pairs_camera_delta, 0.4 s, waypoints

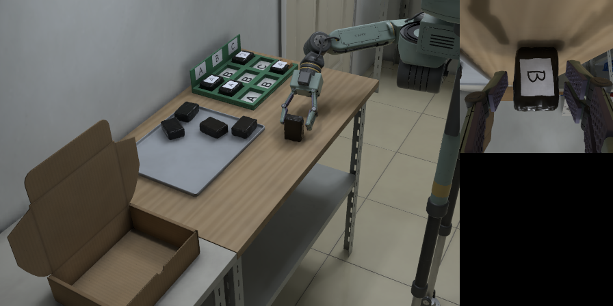R 191 -93 1722, -28 92 -26, 92 18 -34, 65. Base. Camera 999, -5 -81 -59

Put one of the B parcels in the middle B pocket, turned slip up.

position x=+0 y=+0 z=+0 rotation rx=+0.1 ry=+0.0 rz=-0.1 grip=-17 | base forward=+0 left=+0 turn_left=+0.0
